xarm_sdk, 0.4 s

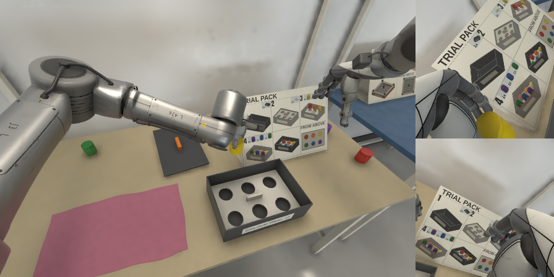R 546 -330 380, 0 0 -100, 100 0 0, 104, tips 9 -10 133, 25 112 135, 7 113 135, -11 113 131. L 625 -123 189, 1 0 -100, -93 38 -1, 40, tips 14 -21 134, 26 -76 136, 7 -77 135, -11 -47 60. Base. Head -1 44. Camera 138 -4 667, 72 -2 -69, -2 -100 0
right.set_servo_cartesian([546.1, -329.7, 379.6, -179.9, -0.1, 90.0])
right.set_gripper_position(850)
right.move_thumb(8.8, -10.0, 133.1)
right.move_index(24.9, 112.3, 134.9)
right.move_middle(6.5, 112.7, 135.3)
right.move_ring(-11.4, 113.1, 131.3)
left.set_servo_cartesian([625.3, -122.6, 188.7, -179.7, 0.1, -112.3])
left.set_gripper_position(326)
left.move_thumb(13.7, -20.9, 134.0)
left.move_index(26.0, -76.4, 135.6)
left.move_middle(6.5, -77.3, 135.4)
left.move_ring(-10.7, -46.8, 60.2)
base.move(0.0, 0.0, 0.0)
head.move(-1.4, 43.7)

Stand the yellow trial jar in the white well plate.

right.set_servo_cartesian([546.5, -330.1, 379.2, -179.9, -0.1, 90.0])
right.move_thumb(8.8, -9.9, 133.1)
right.move_index(24.9, 112.2, 134.9)
right.move_ring(-11.4, 113.0, 131.4)
left.set_servo_cartesian([566.9, -204.7, 167.7, -180.0, -0.4, -127.1])
left.set_gripper_position(200)
left.move_thumb(14.7, -47.5, 127.5)
left.move_index(24.0, -64.4, 132.6)
left.move_middle(6.5, -64.2, 131.4)
left.move_ring(-10.7, -46.2, 60.6)
base.move(-0.1, 0.0, 0.0)
